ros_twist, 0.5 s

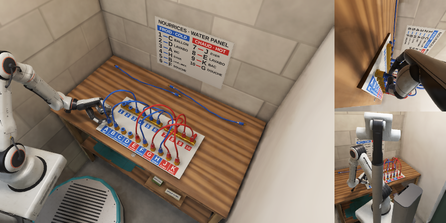R 476 -206 71, -36 -79 -50, 90 -43 4, 1, tips 21 50 155, 26 81 158, 9 64 89, -14 61 79, -31 60 72. Base. Camera -137 -713 1124, 58 14 -80, 24 -97 0

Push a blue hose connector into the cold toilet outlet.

twist: {linear: {x: 0.001, y: 0.003, z: -0.001}, angular: {x: 0.00, y: 0.00, z: 0.00}}
gripper: {position: 0.005}
thumb: {thumb_x: -0.013, thumb_y: -0.052, thumb_z: 0.026}
index: {index_x: -0.009, index_y: 0.051, index_z: 0.030}
middle: {middle_x: 0.000, middle_y: 0.000, middle_z: 0.000}
ring: {ring_x: 0.000, ring_y: 0.000, ring_z: 0.000}
little: {little_x: 0.000, little_y: 0.000, little_z: 0.000}
cmd_vel: {linear: {x: 0.000, y: 0.000}, angular: {z: 0.000}}
